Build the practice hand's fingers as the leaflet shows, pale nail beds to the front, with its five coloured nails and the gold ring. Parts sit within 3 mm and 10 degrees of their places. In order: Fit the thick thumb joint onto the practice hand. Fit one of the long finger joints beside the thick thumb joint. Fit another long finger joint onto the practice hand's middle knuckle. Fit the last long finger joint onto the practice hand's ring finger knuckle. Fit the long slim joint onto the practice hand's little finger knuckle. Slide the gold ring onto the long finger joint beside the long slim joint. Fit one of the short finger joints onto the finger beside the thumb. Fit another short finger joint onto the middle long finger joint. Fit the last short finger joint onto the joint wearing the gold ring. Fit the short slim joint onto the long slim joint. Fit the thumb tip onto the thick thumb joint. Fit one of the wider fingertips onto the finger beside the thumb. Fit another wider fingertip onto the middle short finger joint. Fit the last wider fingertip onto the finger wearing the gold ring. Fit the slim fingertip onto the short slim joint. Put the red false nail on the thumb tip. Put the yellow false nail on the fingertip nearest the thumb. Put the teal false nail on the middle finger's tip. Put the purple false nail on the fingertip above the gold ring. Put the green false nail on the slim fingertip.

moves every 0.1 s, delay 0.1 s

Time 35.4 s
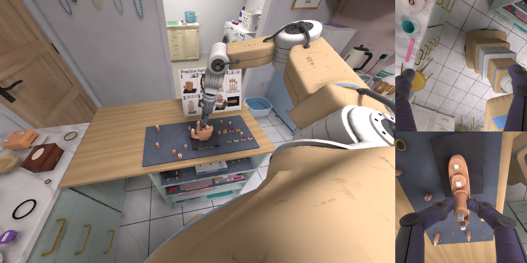C549 R505614367486599500502500400011t500485645i500513646e562526348 L396549236500600500576500565126t500575646i500426647e399482181 E460548

Rt500501500i500499500
Rt500498500i500502500
Rt500496500i500504500
Rt500489500i500512500
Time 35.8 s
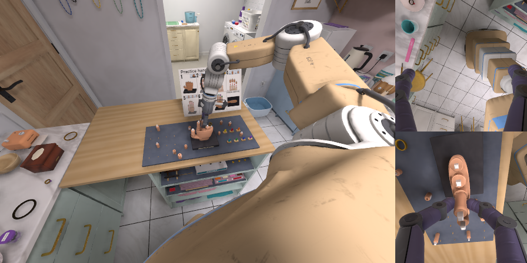C549 R505614367486599500502500400015t500483646i500515647e562526348 L396549236500600500576500565126t500575646i500426647e399482181 E460548

R501498499t500489500i500512500
Rt500494500i500508500
hold
R500493498
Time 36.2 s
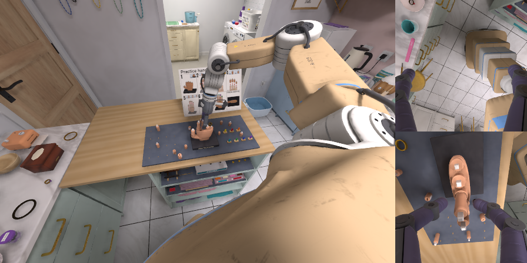C549 R506614367486599500502500400037t500473646i500526647e562526348 L396549236500600500576500565126t500575646i500426647e399481181 E460548

R499483498
R496476500500502502500
R492475501500503503500
R484478504500504504500
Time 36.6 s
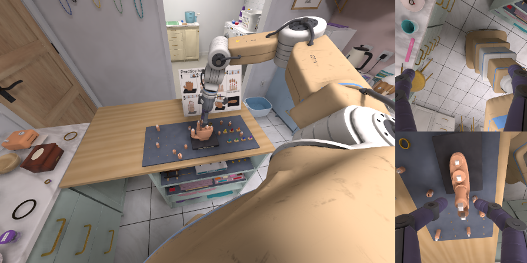C549 R505608367484599500500500400037t500473646i500526647e563523347 L396549236500600500576500565126t500575646i500426647e399482181 E460548

R474483507500505505500
R463489511500507507500
R454496513501509509500
R450502515502510511500
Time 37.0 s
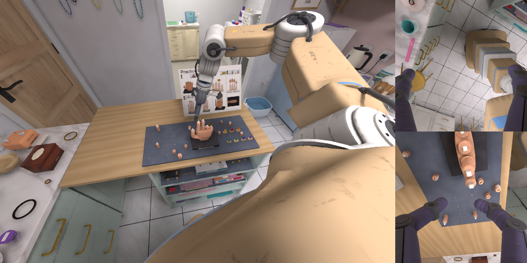C549 R492602371477597501492499400037t500473646i500526647e555522348 L396549236500600500576500565126t500575646i500426647e399482181 E460548

R448506515503511512500e471510502
R448509515503511512500
R449511515503511512500
R449514515504510512500
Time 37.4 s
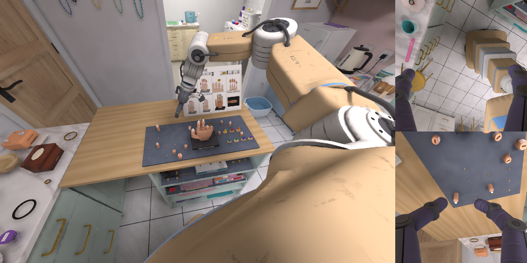C549 R470605378463592508477499403037t500473646i500526647e542528348 L396549236500600500576500565126t500575646i500426647e399482181 E460548

R451516515504510511500
R456516513504508509500
R467514509504506506500
R479510505503504504500
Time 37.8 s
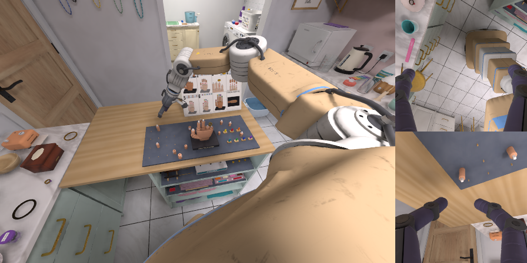C549 R450612384453586517465499406037t500473646i500526647e529536346 L396550236500600500576500565126t500575646i500426647e399481181 E460548

hold
R499500500
hold
hold
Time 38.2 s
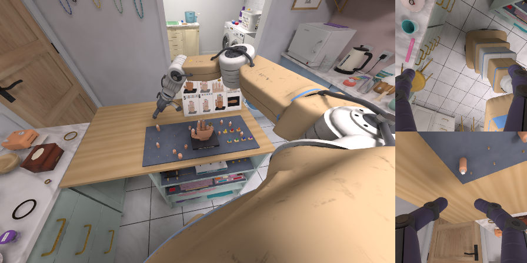C549 R446614385451585520463500407037t500473646i500526647e527538345 L396549236500600500576500565126t500575646i500426647e399482181 E460548

R501501499 L501501499
R501507499e498515499 L501507499e500508503
R501515499e498528499 L501515499e500517503
R502523499e498536499 L501523499e499523503
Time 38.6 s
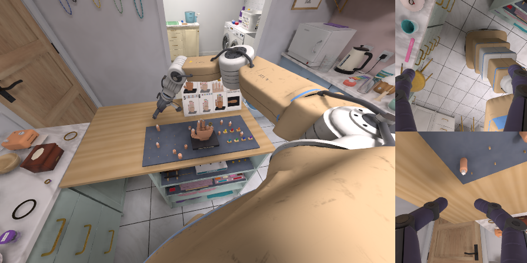C548 R446614385451585520463500407037t500473646i500526647e528541345 L396550236500600500576500565126t500575646i500426647e399483181 E460548

R501526499e497536499 L501526499e496524503
R501524498e497532499 L501524499e497523503
R501519498e497527499 L501519499e499521503
R501519498e498528499 L502520499e500521503
